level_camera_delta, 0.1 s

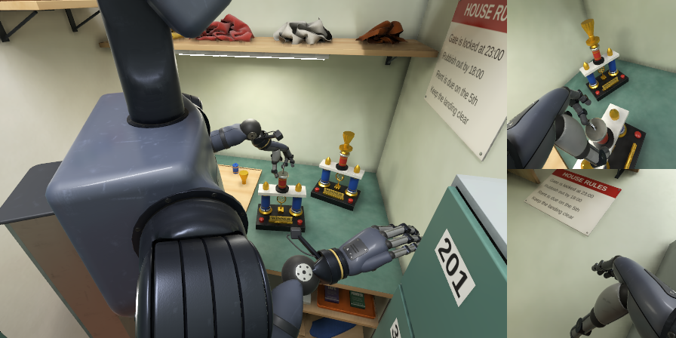R 294 465 379, 81 54 22, 52 -84 14, 96, tips 15 -12 123, 21 106 124, 4 106 125, -13 107 122, -28 104 102. L 110 555 831, 22 95 -21, -68 0 -74, 62, tips 17 -1 123, 18 -99 124, 5 -56 110, -10 -40 66, -22 -39 59. Base. Camera 1602, -1 55 83, 100 1 0

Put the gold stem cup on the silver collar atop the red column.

R500500500t500500500i500500500m500500500r500500500l500500500 L500500500500500500534t498512500i503496501m501450515r500500500l500500500 B500500500
